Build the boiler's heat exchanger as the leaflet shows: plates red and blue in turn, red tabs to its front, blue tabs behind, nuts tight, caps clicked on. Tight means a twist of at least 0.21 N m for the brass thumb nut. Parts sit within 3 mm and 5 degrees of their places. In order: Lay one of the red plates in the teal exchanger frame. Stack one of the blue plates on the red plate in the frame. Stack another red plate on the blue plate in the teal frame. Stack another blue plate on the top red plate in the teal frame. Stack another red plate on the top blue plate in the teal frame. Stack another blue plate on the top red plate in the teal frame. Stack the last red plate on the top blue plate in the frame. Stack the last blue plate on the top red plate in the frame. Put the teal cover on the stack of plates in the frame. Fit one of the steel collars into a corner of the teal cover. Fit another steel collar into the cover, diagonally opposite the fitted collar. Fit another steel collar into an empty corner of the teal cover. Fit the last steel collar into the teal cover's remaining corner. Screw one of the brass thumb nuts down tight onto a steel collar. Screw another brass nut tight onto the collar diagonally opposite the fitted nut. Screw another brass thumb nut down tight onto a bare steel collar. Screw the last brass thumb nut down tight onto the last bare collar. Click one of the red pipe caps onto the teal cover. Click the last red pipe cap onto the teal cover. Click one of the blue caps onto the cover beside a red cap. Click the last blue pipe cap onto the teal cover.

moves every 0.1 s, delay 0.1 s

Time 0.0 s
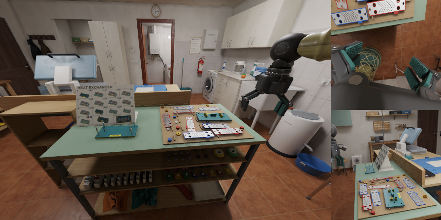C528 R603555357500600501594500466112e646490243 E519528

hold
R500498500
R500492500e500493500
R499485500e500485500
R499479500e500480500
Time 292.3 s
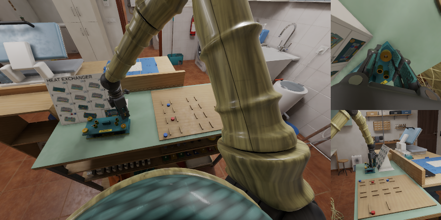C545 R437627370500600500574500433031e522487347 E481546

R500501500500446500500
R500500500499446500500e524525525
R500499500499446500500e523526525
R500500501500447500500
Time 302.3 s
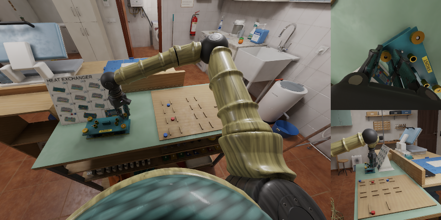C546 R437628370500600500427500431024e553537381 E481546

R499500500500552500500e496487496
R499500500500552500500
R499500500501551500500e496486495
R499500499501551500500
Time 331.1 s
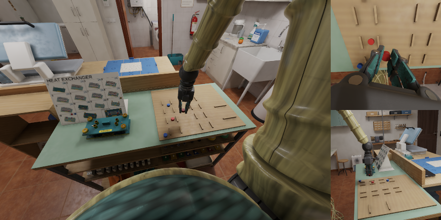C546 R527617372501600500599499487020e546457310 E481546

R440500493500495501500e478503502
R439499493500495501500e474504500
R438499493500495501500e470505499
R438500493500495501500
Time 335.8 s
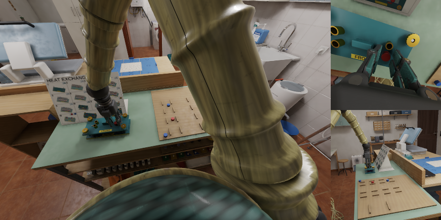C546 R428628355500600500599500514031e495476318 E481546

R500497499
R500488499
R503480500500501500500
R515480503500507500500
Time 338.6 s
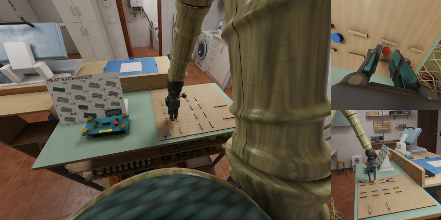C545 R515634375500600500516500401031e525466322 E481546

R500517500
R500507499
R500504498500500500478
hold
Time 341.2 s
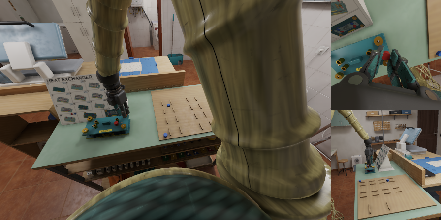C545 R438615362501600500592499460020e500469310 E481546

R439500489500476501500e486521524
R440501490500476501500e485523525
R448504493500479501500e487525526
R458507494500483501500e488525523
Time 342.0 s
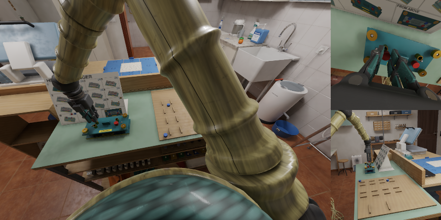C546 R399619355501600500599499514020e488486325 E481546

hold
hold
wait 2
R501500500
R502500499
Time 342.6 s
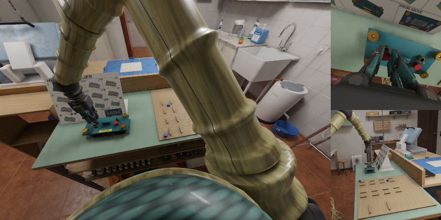C546 R398620355500600500599500515020e487487325 E481546

hold
hold
hold
R500502495
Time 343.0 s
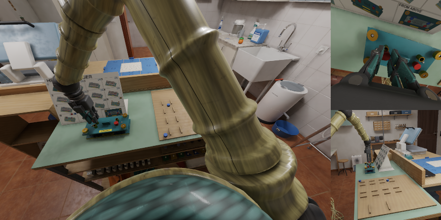C546 R399620355500600500599500515020e487486325 E481546

R500504489
R500507488e498500499
R500508490e500503505
R501509495e501505508
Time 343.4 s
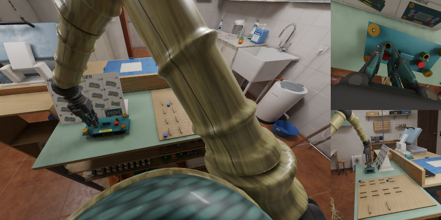C545 R399623351500600500599500515020e487486325 E481546

R500508499e502506509
R500508500e500506507
R500509500
R500509500
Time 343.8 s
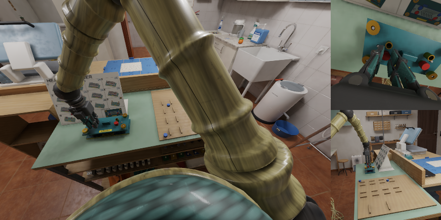C546 R399627350500600500599500515020e487489328 E481546

R500509500
R500510500
hold
hold
R500504500
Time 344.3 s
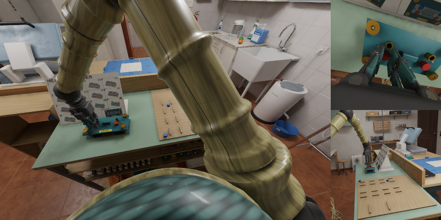C545 R398627351500600500599500515020e486489328 E481546

R500498500
R500497500
hold
hold
R500499500
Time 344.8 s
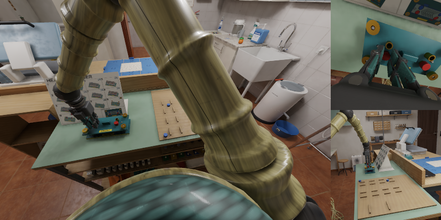C546 R399627350500600500599500515020e486489327 E481546

hold
hold
hold
R500500500
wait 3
R500500500500500500511
hold
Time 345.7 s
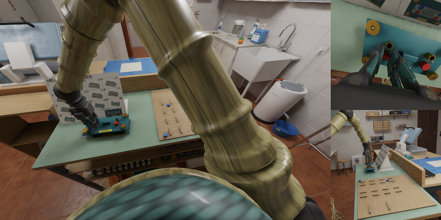C546 R399627350500600500599500515020e486489327 E481546

hold
hold
R500498499
R501488499
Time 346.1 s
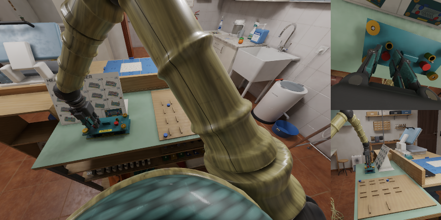C546 R399627350500600500599500515031e486489327 E481546

R505480500
R520481499500498500500
R536486498500496500500
R551493498500496500500e539479504
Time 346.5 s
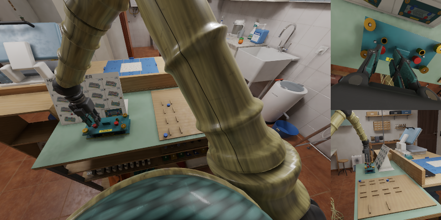C545 R405620350500600500599500517031e491484326 E481546

R558498498499495500503
R561500497499494500500
R562500497500495499500
R561499496500495499500e543484500
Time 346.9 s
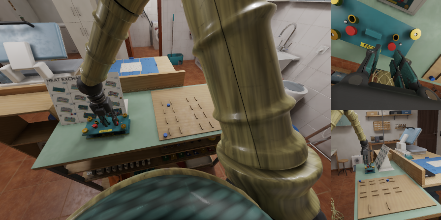C546 R430619349499600500597501524034e509475327 E481546

R561499497500494499500e545486502
R562500498500495499500e545487499
R561500498500495499503e545488497
R561500497499495499500
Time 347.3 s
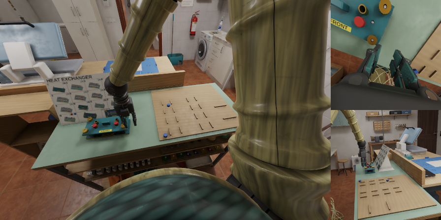C546 R457619348499600500595500532034e529468326 E481546

R561500497499494499504
R561501497500494499500
R559502497500495499500e545494492
R554506497500496499500e538498496
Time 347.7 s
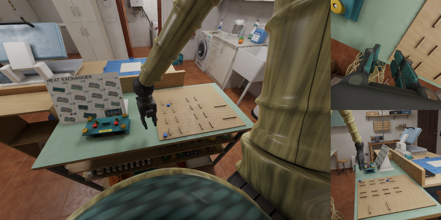C546 R484619346499600500592501540038e549464324 E481546

R545513499500496499500e524500499
R527517500e504502503
R511516500
R503509500
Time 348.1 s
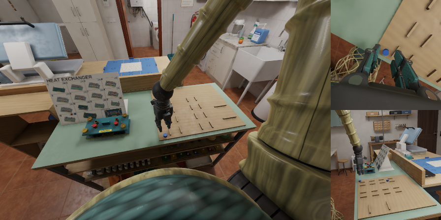C546 R500624346499600499590501544038e561464324 E481546

hold
hold
R500508501500499500496
R499518501500499500490
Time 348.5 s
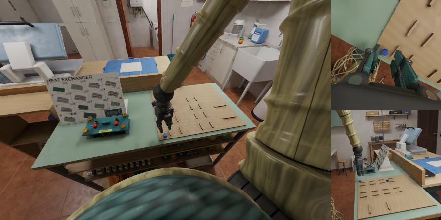C545 R501626346500600500590500544038e559465325 E481546

R499526501
R500529501
R500524500
R500515500
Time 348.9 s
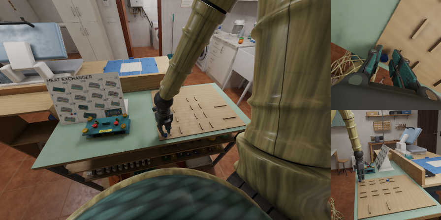C546 R501638346500600499589500545028e547468330 E481546

R500506500
hold
hold
R500501500501500500485
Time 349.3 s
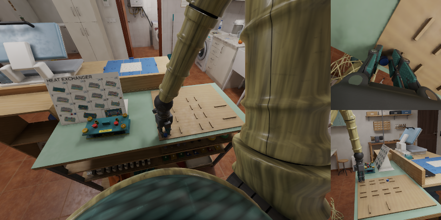C545 R501640346500600500589500545028e541470332 E481546

hold
hold
hold
hold
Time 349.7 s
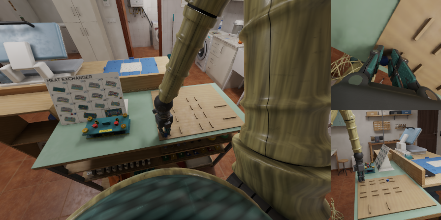C545 R501640346500600500589500545023e540469331 E481546

hold
R500492500e515498499
R499481500e530494495
R497467501e542489488
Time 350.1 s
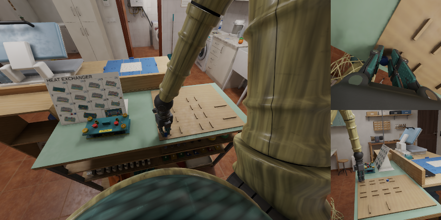C546 R501638346500600501589500545023e543469331 E481546

R491458502e545489484
R475459507499501500500
R459466513
R447478517
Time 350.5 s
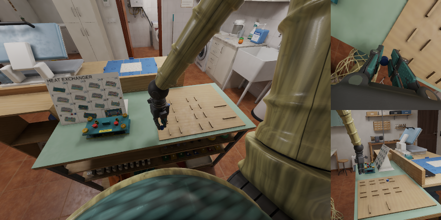C545 R493621349500600501590500544023e558465326 E481546

R442489518500501500500e468509514
R441496518500502500500e462512517
R441499518e460514517
R440501518500501501500e459516516
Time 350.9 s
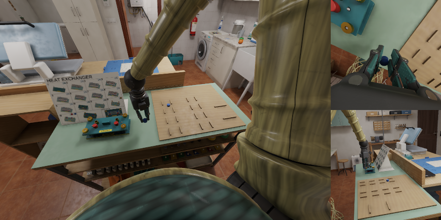C545 R469616357501600500591499542023e547468330 E481546

R440501518e459517514
R440500518500501501500e459518513
R441501518e460520512
R446504517501501501500e462521511
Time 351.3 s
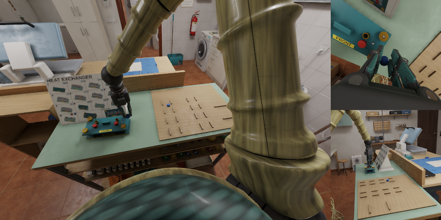C545 R443616364501600499591500541023e529476337 E481546

R453508515501501501500
R468511510
R482513505
R493509502
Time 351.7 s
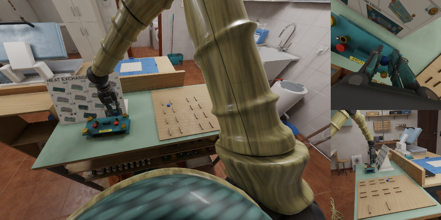C546 R426620370501600500592499540023e514484341 E481546

hold
hold
hold
R501501494
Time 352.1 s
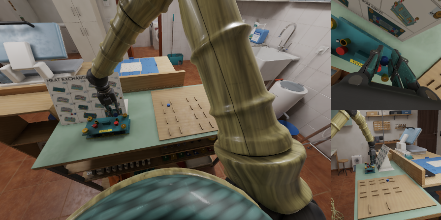C545 R424622370500600500592500540023e512486341 E481546

R503504489
R503506489
R503508492
R502509496
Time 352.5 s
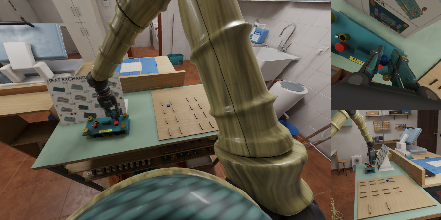C545 R425623366500600500592500540023e511485340 E481546

R501508499
R500508500
R500509500
R500509500
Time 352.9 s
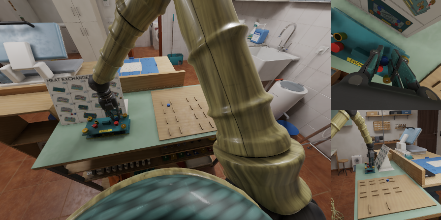C545 R426627366500600500592500540023e510486340 E481546

R500509500
R500510500
hold
hold
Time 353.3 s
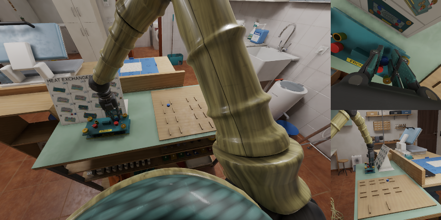C545 R425628366500600500592500540023e509487341 E481546

R500503500
R500498500e503498499
R500497500
hold
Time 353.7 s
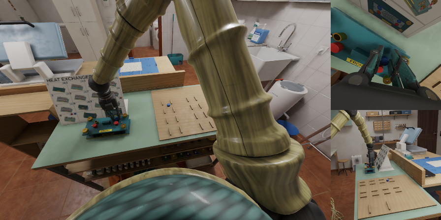C546 R426627366500600500592500540023e510486341 E481546

hold
R500500499
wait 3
R500500500500500500510
R500500500500500500506
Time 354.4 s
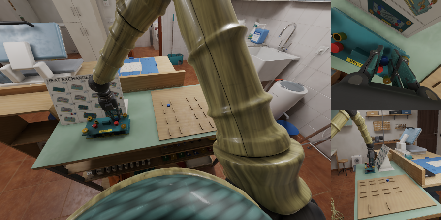C546 R426627366500600500592500540023e510486341 E481546

hold
hold
R500495500
R500486500
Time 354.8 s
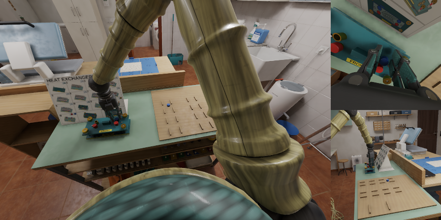C546 R426627366500600500592500540029e510486341 E481546

R506480503500499500500
R520482510500494500500
R534488519500488500503e541497513
R547494526499484500500e551502520
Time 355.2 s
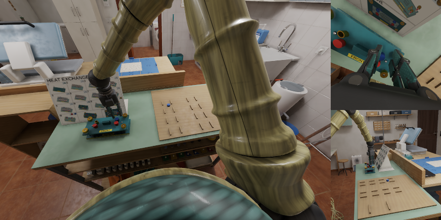C545 R430620368500600501590500544029e516483340 E481546

R553498530499482500500e555505521
R555500530500482500500e556507519
R554500530500482500500e556509516
R555500531500481500500e556511513
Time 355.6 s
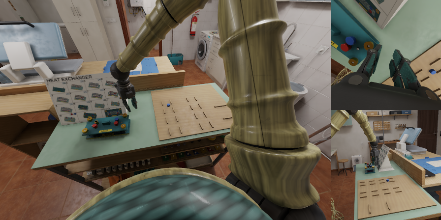C546 R452619380499600500576500565032e540485349 E481546

R555500532500481499504e556513511
R555500530500482499500e556515509
R554500530500482499504e555515506
R554500530501481500500e553516504
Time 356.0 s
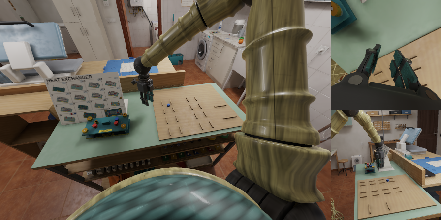C546 R476619394499600500554501584036e566490354 E481546

R551503529501482500500e549518502
R546508526500485499500e539519503
R535514520500488499500e527517504
R519517512500493499500e512512505
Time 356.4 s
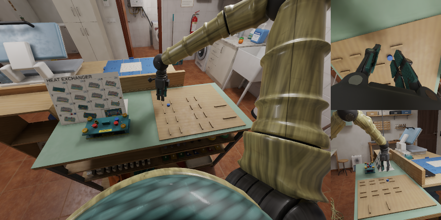C546 R498620407499600500530500595038e587499356 E481546

R507515505e502508505
R501508501e499503503
R500502499501500500500e499499500
hold
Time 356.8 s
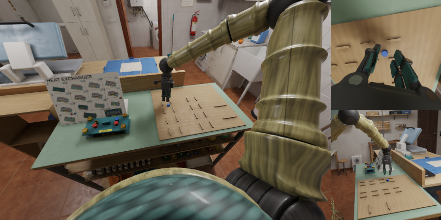C546 R504626410500600500524500597038e591503358 E481546

hold
hold
hold
R498499500
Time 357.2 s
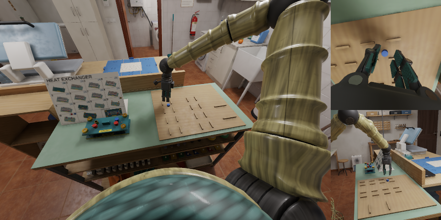C546 R504626410500600500524500597038e591502357 E481546

hold
hold
hold
R500508499500500500496
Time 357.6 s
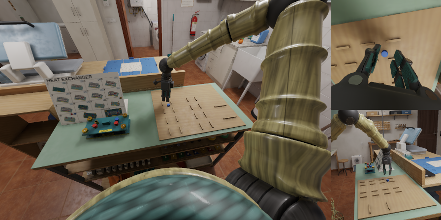C546 R504626410500600500524500597038e591502357 E481546

R500517500500500500491
R500525501
R500528501e494513511
R501524499
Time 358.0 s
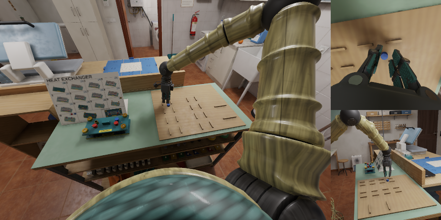C546 R504633410500600500524500597029e588505360 E481546

R501515499500500500500
R500506499
hold
hold
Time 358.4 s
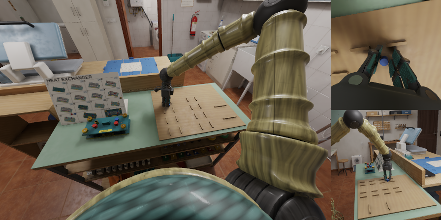C546 R504641410500600500524500597029e587508363 E481546

R500500500500500500484
hold
hold
hold
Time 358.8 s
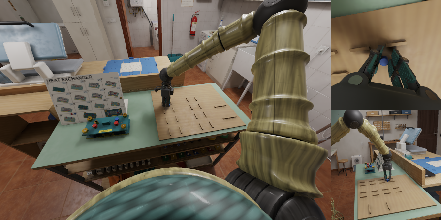C546 R504641410500600500524500597023e587508363 E481546

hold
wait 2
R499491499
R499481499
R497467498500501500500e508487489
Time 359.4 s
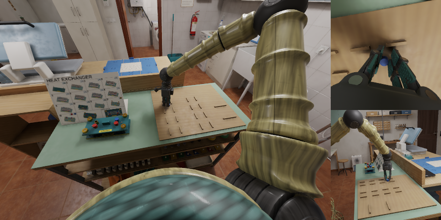C546 R504639410500600500524500597023e587508362 E481546

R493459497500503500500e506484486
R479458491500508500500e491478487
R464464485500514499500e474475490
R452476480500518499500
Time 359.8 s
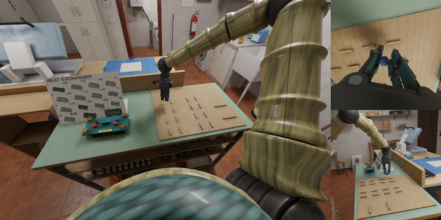C546 R500623408499600500530500595023e587500357 E481546

R446488478499520500500
R445496477499521500500e446484497
R445500477500522500500e445487496
R445501477500522500500e444489494
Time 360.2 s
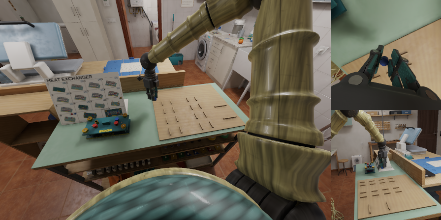C546 R478616399500600500557500582023e567490354 E481546

R444500477500522501500e444490491
R444500477501522501500e445492488
R445500477501521500500e445494486
R445500477500521500500e445495485
